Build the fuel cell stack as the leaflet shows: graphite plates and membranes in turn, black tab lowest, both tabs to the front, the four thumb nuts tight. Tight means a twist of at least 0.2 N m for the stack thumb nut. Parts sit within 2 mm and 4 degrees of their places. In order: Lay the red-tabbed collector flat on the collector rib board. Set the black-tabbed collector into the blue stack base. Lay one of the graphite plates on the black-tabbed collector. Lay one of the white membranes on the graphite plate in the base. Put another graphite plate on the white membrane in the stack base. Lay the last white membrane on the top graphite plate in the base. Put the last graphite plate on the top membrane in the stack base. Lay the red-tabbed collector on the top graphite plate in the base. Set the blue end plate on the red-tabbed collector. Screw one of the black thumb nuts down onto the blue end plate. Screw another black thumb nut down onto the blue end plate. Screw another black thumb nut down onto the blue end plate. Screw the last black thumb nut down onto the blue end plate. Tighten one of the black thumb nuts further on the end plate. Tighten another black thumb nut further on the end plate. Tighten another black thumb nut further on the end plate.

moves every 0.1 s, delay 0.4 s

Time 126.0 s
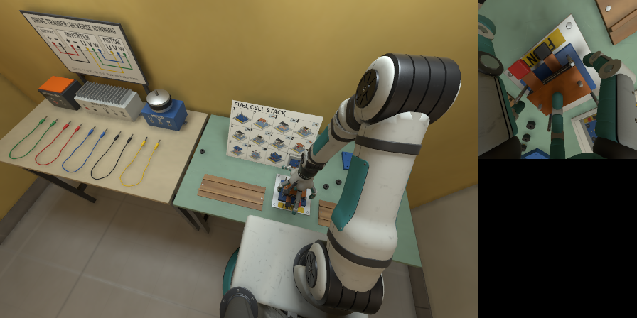C559 R566711335500600497524503597143t500381627i569478647m568594630r502497636l431478647e562551309

R500489499t500534519i510496500m480473517r453565512l489496500
R501476499t500527514i512496500m486481512r453565508l488496499
R501465499r455562496
R501457499r476532491
R501454498r492510496
R501454498r501498501
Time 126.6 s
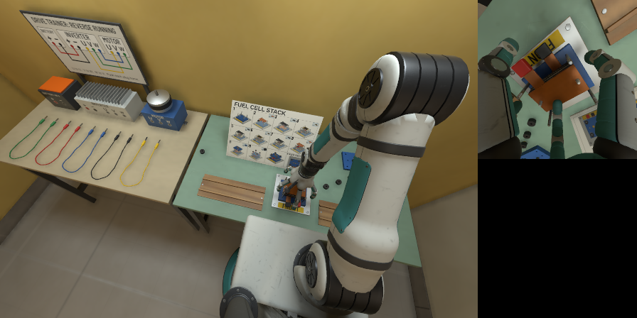C559 R566708335500600497524503597129t500409644i576475647m552572645r479530650l424475647e562549307

R501455499
R501461499
R501470499
R502483500r501499500
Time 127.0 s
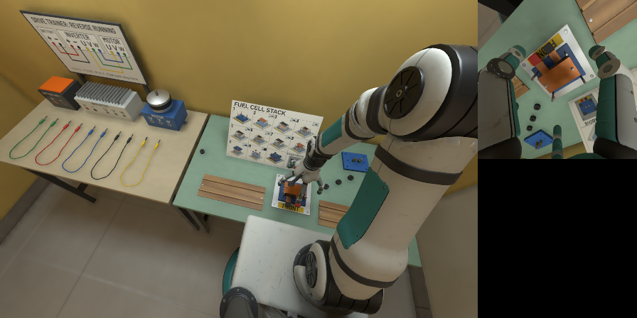C559 R566689335500600497524503597158t500414646i582473647m551570646r446573645l419474646e559538292

R505493502
R511498505
R519500508500499500500
R529500513501499500500
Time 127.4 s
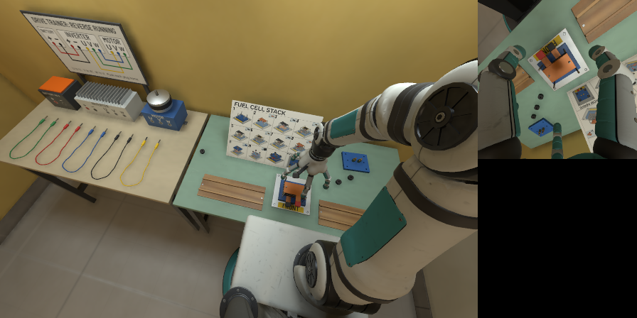C559 R566674335500600497524503597157t500414646i582473647m551570646r449570646l419474646e557531276

R536500517
R542499520
R544499521500499500500
R545499521
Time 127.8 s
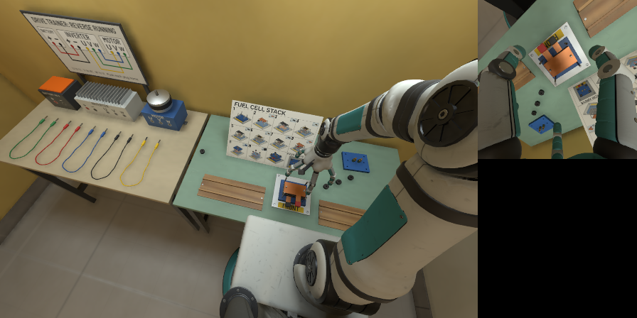C559 R572674338500600497523503597156t500414646i582473647m551570646r450569646l419474646e558532277

R546500521501499499500
R546500521
R545501521501499499500
R545505522
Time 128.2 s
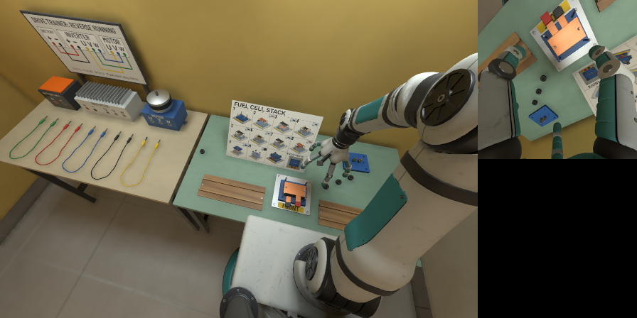C559 R590674347499600497522503597156t500414646i582473647m551570646r450569646l419474646e565535284

R545511522
R545520521501499500500
R545528521
R545534522
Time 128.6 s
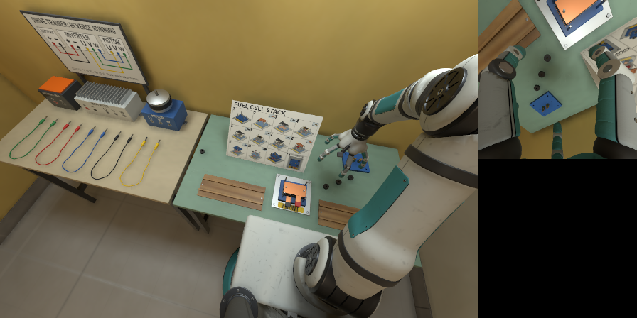C559 R609674357499600498521502598156t500414646i582473647m551570646r450569646l419474646e574541291

R545536522501499499500
R544537521
R542536521
R537536518
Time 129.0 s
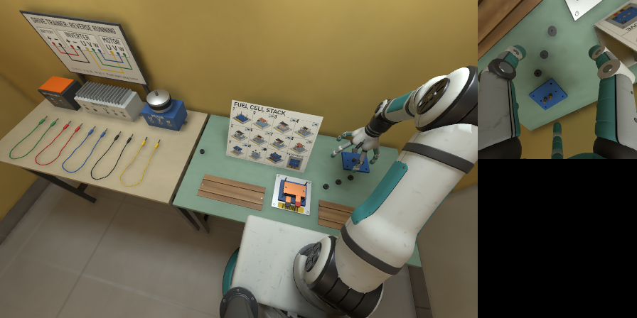C559 R629684367499600498520502598156t500414646i582473647m551570646r450569646l419474646e586553302

R530535515502499499500
R521531510
R512524506
R505515503
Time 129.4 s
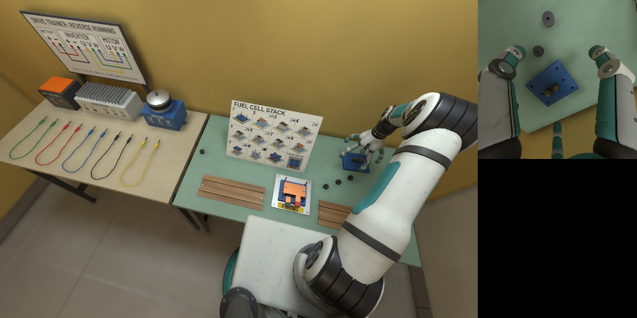C559 R645698375499600498519502598156t500414646i582473647m551570646r450569646l419474646e598572311

R501507501
hold
hold
hold
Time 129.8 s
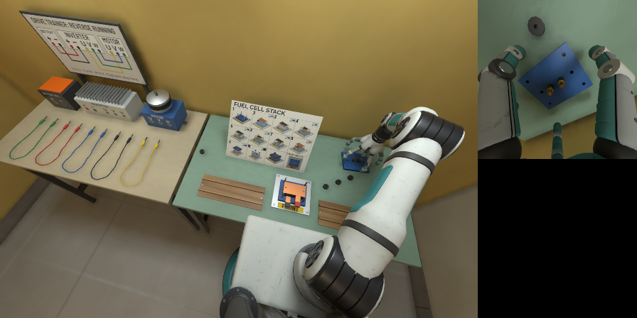C559 R655713380499600500518501598156t500414646i582473647m551570646r450569646l419474646e604589315

hold
R500499499
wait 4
R499499499
R498499499
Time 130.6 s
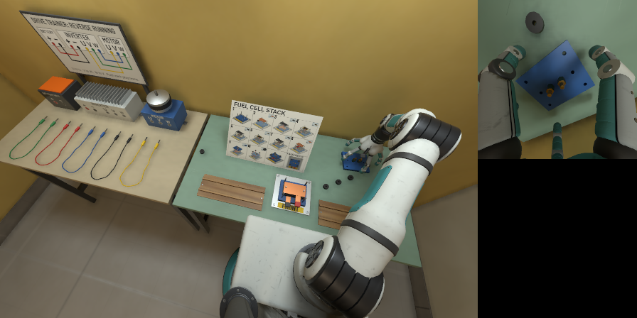C559 R656714380500600500518500598156t500414646i582473647m551570646r450569646l419474646e605591316

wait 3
R498508500
R497517500500499500500
R497520499
R499516500
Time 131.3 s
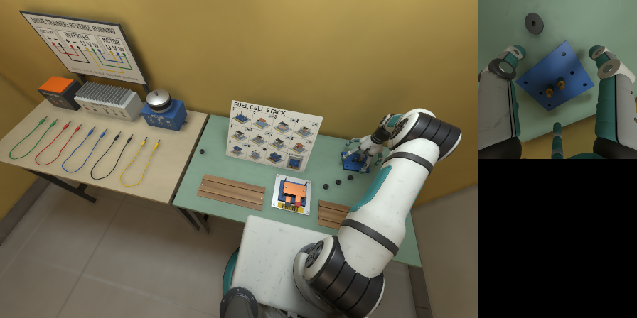C559 R655714380500600500518500598156t500414646i582473647m551570646r450569646l419474646e605590316

R499510499
hold
hold
hold
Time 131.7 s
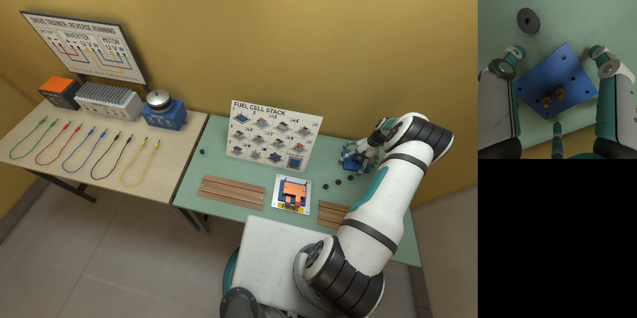C559 R655720380499600500517500598156t500414646i582473647m551570646r450569646l419474646e605595317

Rt500502500i499500500m499498500r501498500l503501500
Rt500506500i495502500m496495500r503495500l506502500
Rt500509500i492503500m495493500r505493500l509503500
Rt500510500i490503500m494492500r506492500l510503500
Rt500508500i490503500m494492500r506492500l501500500
Rt500506500i490503500m494491500r507491500
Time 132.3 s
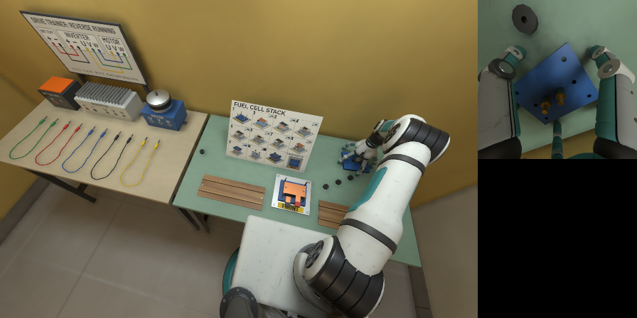C559 R655723380500600500517500598153t500415646i581474647m550569646r450568647l421474646e605597317

Rt500505500i490503500m493491500r507491500
Rt500506500i501500500m494491500r503496500
Rt500507500m501500500r499501500
Rt500507500m502502500
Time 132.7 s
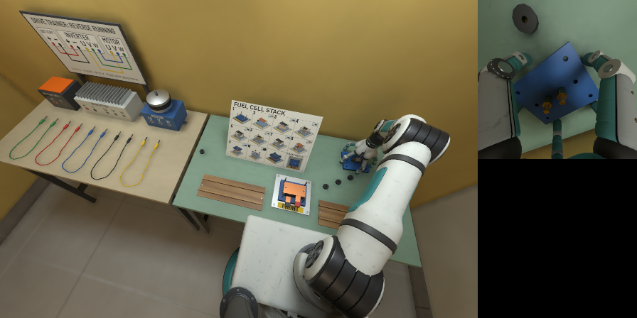C559 R655723380499600500517500598129t500427646i569477647m543559646r457558647l426476646e605597317

Rt500500501i492503501m495492501r505492501l509503502
Rt500508500i477508499m484478498r515479498l524508502
Rt500520499i464512496m476467493r523469494l537512500
Rt500524498i462512495m478468492r521469493l540514498
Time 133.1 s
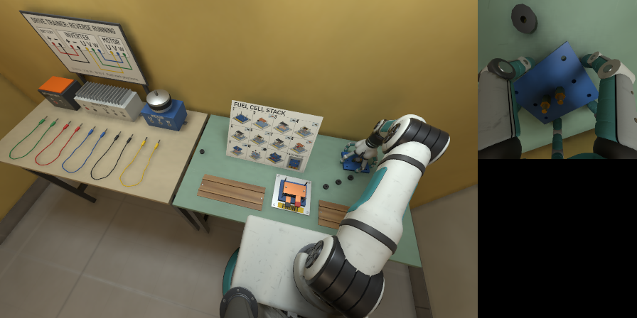C559 R654723380500600500517500598119t500433646i569478647m539555646r460555646l425475646e605597317

Rt500525498m482470493r516471494
Rm485470494r514471495
Rm486469494r513471495
Rm487469493r512470494
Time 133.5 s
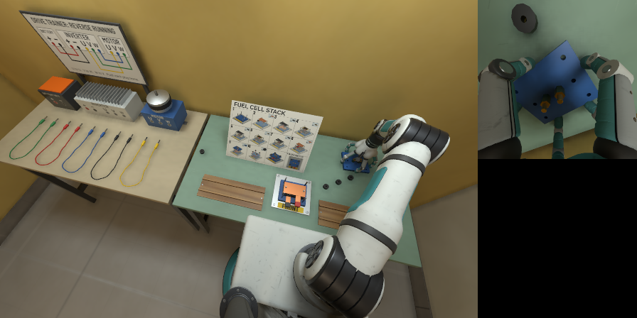C559 R655723380500600500517500598110t500433647i565478647m533551647r467551646l427476647e605597317

hold
R500498499
R500494499m488468493r511469494l540513498
R499488499
R498473499m489468493r510469494
R496460497
R490451495m490467493r509469494l539514498
R482450491500501500500
R472450487m491467493r508468494
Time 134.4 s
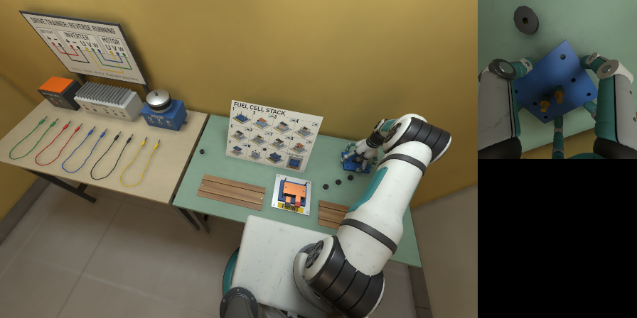C559 R654722380499600500517500598109t500432647i565478647m533550647r467550647l428475647e605595317

R464450482500501500500
R458450479499501500500t500526498m492467493r507468494
R456451478499501500500
R455454478i462513495m493467493r506468494
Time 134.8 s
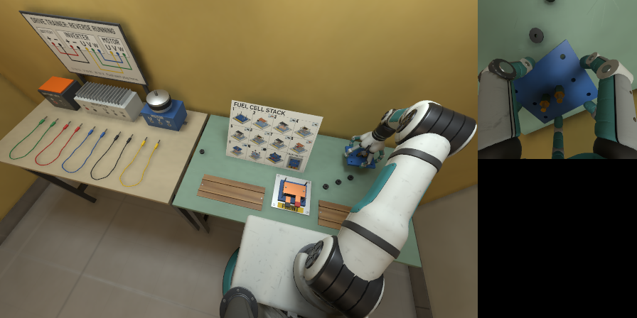C559 R650703378500600501518499598109t500432647i565478647m533549647r467550647l428475647e601579313

R454458478499501501500
R454469477m494467493r505468494
R455481477499501501500
R455491478
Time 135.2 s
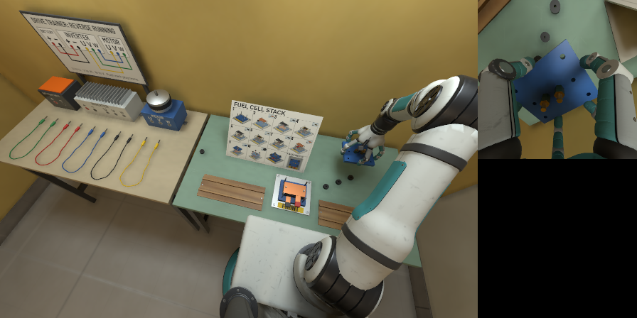C559 R634683370500600501519499598109t500432647i565478647m533549647r466550647l428475647e589556304

R455497478500501500500t500525498m495466493r503468494
R455500478
R455503477500501501500t500526498m496466493l540515498
R456511477
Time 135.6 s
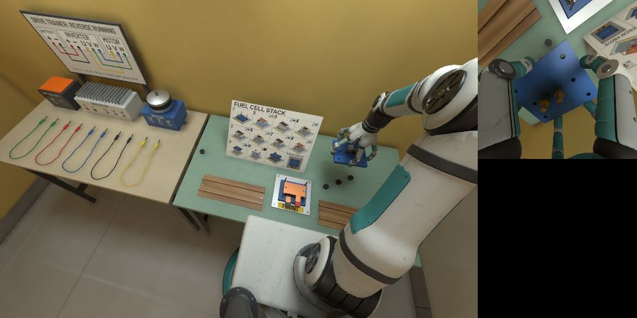C559 R614671361500600500521500598109t500432647i565477647m534549647r466549647l428475647e576542292

R456519477499501501500m497466493r502468494
R456527478
R458532479500501500500t500526498i462514494m498466493r501468494
R463534481
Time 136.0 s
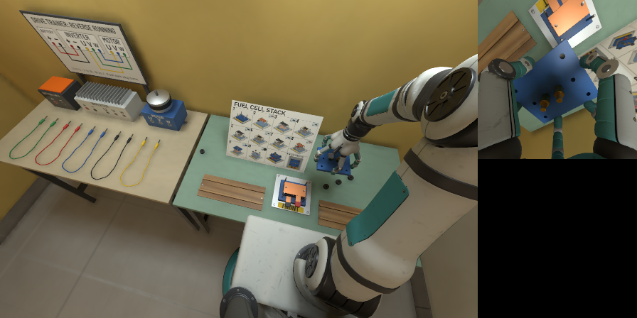C559 R595671352500600501522499598109t500431647i565477647m534549647r466549647l428475647e567536285

R469533483500501501500r500468494
R479528488
R487522492
R494513496
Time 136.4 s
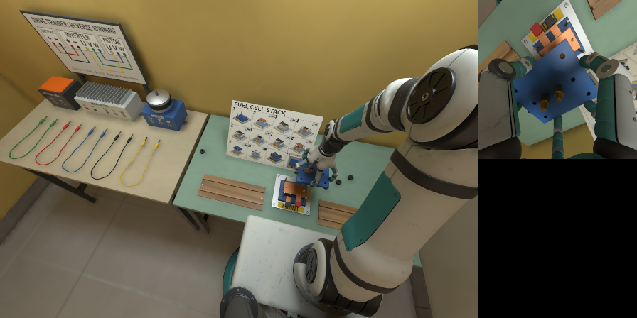C559 R576683343501600500523500597109t500431647i565477647m534548647r466549647l428475647e562536287

R499506497
hold
hold
hold
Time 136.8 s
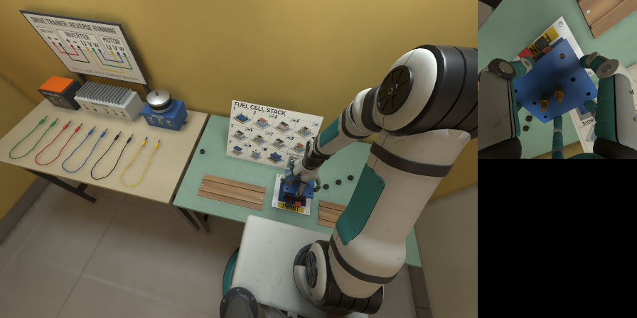C559 R566696338500600500524500597109t500431647i565477647m534548647r466549647l428474647e560541296

hold
Ri461514494m498467494l540514498
hold
hold
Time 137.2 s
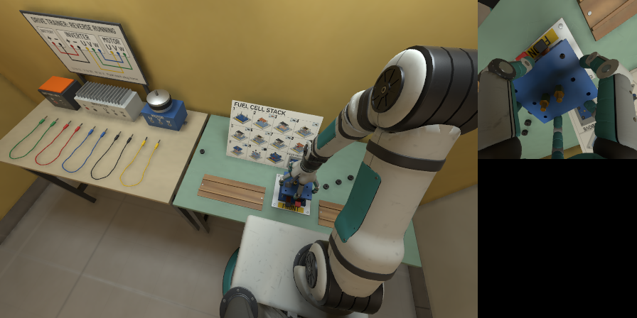C559 R565698338500600500524500597109t500431647i565477647m534548647r466549647l428474647e560542298

hold
hold
R502498499
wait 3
R500500498t500526498i460513494m498468494r500469495
R500503498499501500500
R500504499
R501503499
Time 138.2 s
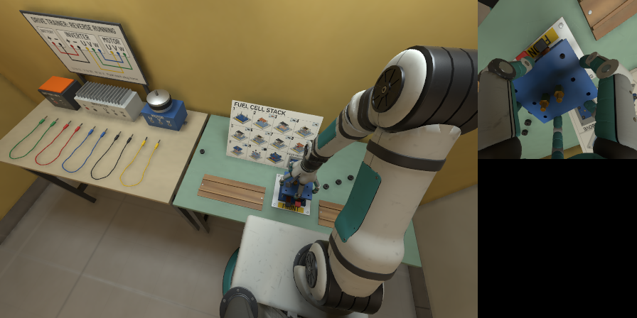C559 R565698338500600500524500597109t500431647i565477647m534548647r466549647l428474647e560542298

R501502499
R501502499
R501502499
R500502499
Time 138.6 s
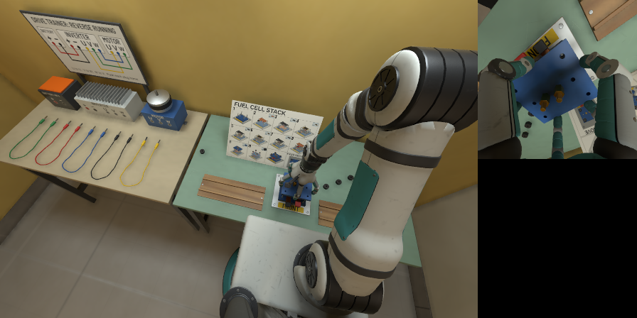C559 R565701338500600499525501597109t500431647i565477647m534548647r466549647l428474647e560543300

hold
R501499499
Ri460513494r500470495l540513498
hold
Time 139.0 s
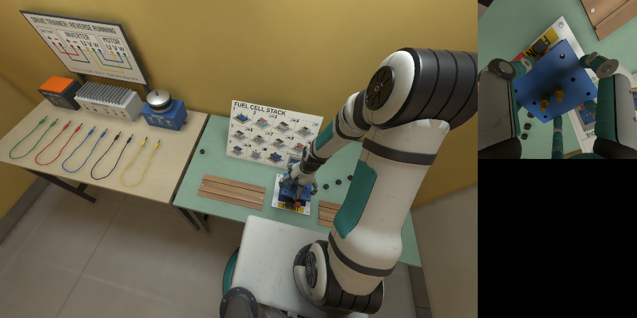C559 R565702338500600500525500597109t500431647i565477647m534548647r466549647l428474647e560545301

hold
R500502498
R500506498
R501508499
R501508498
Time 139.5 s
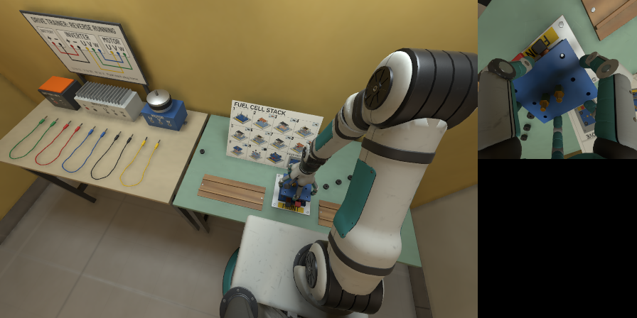C559 R565703338500600500525500597109t500431647i565477647m534548647r466549647l428474647e560545302

R501504498
hold
hold
R500499499t500519500i469509497m495477496r503478497l530509500
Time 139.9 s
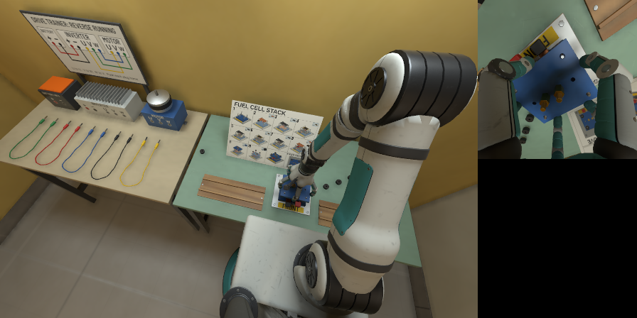C559 R565707338500600500525500597109t500431647i565477647m534548647r466549647l428474647e561547305

Rt500507501i489503501m499493500r501493500l510503502
Rt500499500i501500500m501500500r499500500l500500501
Rm501500500r499501500l500500501
Rm502500500l500501500
Rt500499500i501500500m502500500r499500500l501500500
Rt500498500i502499500m503502500r497502500l498499500
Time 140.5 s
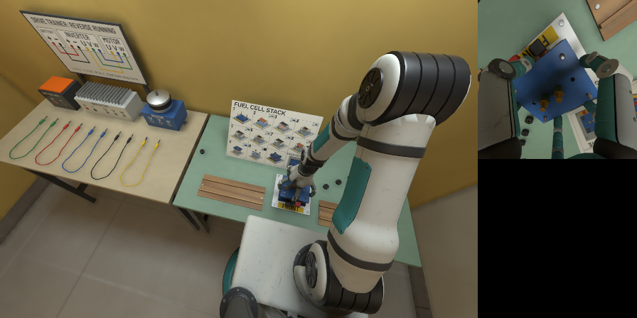C559 R565708338500600500525501597111t500430647i566476647m534549647r466550647l426473647e561548306

Rt500494500i507498500m507507500r493506500l494499500
Rt500493500i510498500m511513500r488513500l490498500
Rt500492500i511498500m511513500r489513500l492499500
Rr494509500l496500500
Rt500498500i502500500
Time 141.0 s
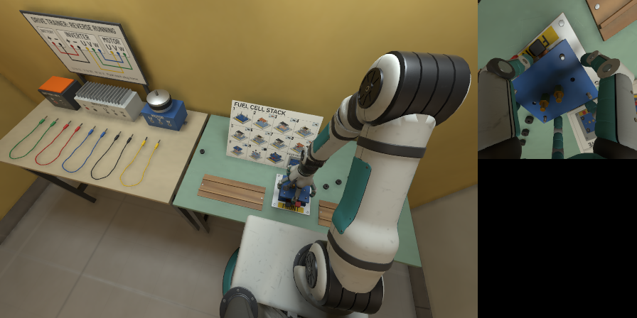C559 R565708338500600499525501597117t500427647i568476647m536552647r464552647l424473647e561548306

Ri499501500m501501500r500501500
Ri497502500l501501500
Rl502501500
Rl502501500
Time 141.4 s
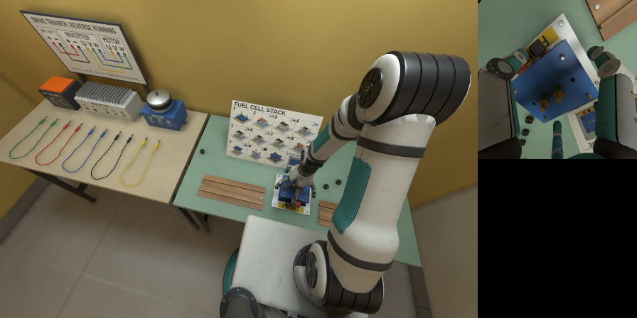C559 R565708338500600499525501597146t500419647i580473647m547565647r453565647l414471647e561548306

Rl502501500
Rl502501500
Rl503501500
Ri499500500m499499500r500499500l501500500
R501495498t500504500i496501500m497496500r502496500l503501500
R501488498t500507500i493502500m495494500r504494500l506502500
R501476499501499500500t500510500i491503500m494492500r506492500l509503500
R502467499500498500500t500508500i490503500m494492500r506491500l510503500
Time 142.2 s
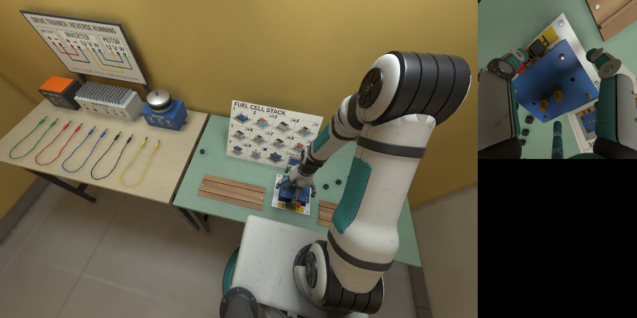C559 R565708338500600499525501597147t500419647i577475647m548566647r453566647l419474647e561548306

R504469499500495500500t500506500i489503500m494491500r506491500l510503500
R506478499500493500500t500505500i489503500m493491500r506491500l510504500
R509488500500492500500t500505500i490504500m493491500r507491500l510504500
R511496501500492500500t500506500i490504500m493491500r507491500l510504500
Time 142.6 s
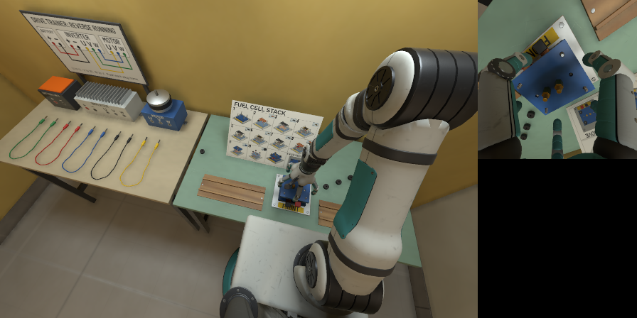C559 R565701338500600500524500597129t500428647i569478647m542558647r457559647l427476647e560545301

R513499501500492500500t500507500i489504500m493491500r507491500l511503500
R514500501500492500500t500508500i489504500m493490500r507491500l511503500
R514499500500493500500t500509500i489504500m493490500r507491500l511503500
R513499500500493500500t500509500i489503500m493490500r507490500l511504500
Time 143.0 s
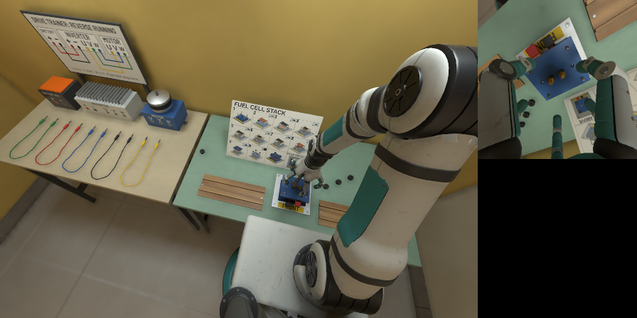C559 R568693338500600500514500599107t500434647i556482647m534548647r465548647l439480647e560539293

R513499501500492500500t500509500i488503500m493490500r507490500l511504500
R514500501500492500500t500510500i488503500m493491500r507490500l511504500
R514500500500492500500t500511500i489504500m496494500r507491500l511504500
R514499500500492500500t500511500i495502500m497495500r504495500l511503500
